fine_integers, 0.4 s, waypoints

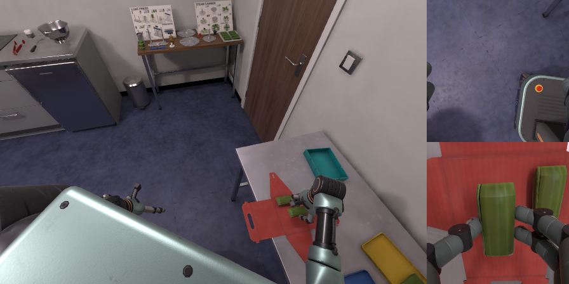R 455 -222 873, 0 0 -100, 83 55 0, 30, tips 0 -24 145, 12 23 146, -12 23 147. L 225 378 899, 37 6 -93, 8 -100 -3, 126, tips 0 75 146, 12 -74 147, -12 -74 146. Base. Camera 121 31 1624, 56 23 -79, 38 -92 0
45488,-22201,87299,-14877,-27639,32,2984,0,-2365,14529,1151,2330,14643,-1151,2328,14652,22516,37764,89932,-30339,-1185,-5882,12610,0,7501,14583,1152,-7367,14690,-1151,-7405,14649,0,0,0

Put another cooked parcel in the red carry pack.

45680,-20782,87128,-14953,-27655,-62,1486,0,-1558,14268,1152,1682,14471,-1151,1674,14482,22511,37720,89949,-30325,-1176,-5887,12610,0,7512,14577,1151,-7358,14697,-1151,-7370,14694,3,-4,3
